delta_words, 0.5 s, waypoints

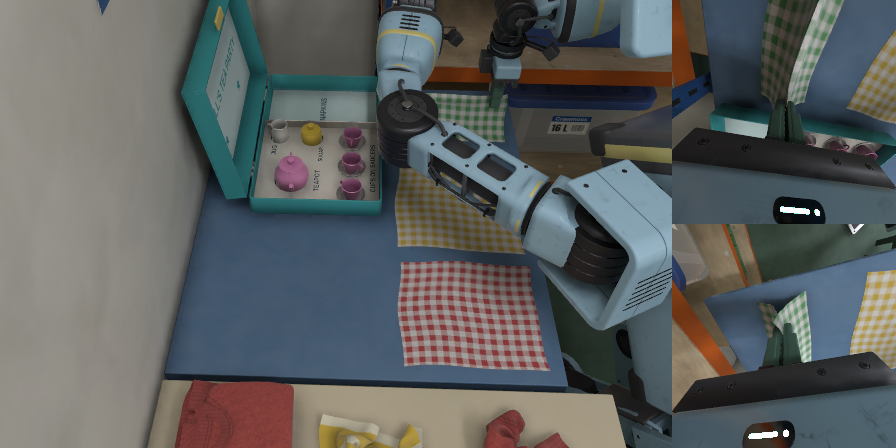R 327 873 1113, 0 100 0, -3 0 -100, 2. L 147 873 1125, -2 100 -1, -4 -1 -100, 2. Base. Camera 948, 0 75 66, 100 0 0

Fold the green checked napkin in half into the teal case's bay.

R left 1 up 48 away 1 tipaway 0 close 2 L right 1 up 48 away 1 close 2 B500500500
